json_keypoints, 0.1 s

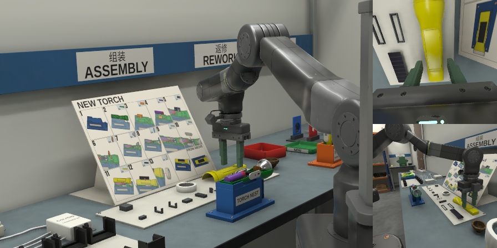R 760 271 839, 0 0 -100, 58 82 0, 48. Base. Camera -919 222 1240, 98 11 -16, 10 -99 -4
{"arm": {"points": [760.2, 271.0, 958.8, 740.3, 242.7, 838.9, 779.6, 298.4, 838.6]}, "base": [0.0, 0.0, 0.000]}

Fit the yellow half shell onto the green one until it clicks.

{"arm": {"points": [760.4, 270.1, 946.6, 740.4, 241.8, 826.7, 779.7, 297.5, 826.4]}}
